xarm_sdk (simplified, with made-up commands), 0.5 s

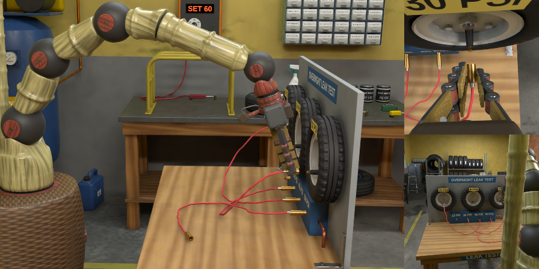R 704 -424 225, 31 -11 -94, -34 -94 0, 15. Camera 18 -1687 657, 32 92 -24, 95 -32 1
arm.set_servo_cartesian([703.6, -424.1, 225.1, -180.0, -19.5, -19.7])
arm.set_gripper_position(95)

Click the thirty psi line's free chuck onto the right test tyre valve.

arm.set_servo_cartesian([725.7, -430.9, 224.4, -180.0, -19.4, -19.6])
arm.set_gripper_position(0)
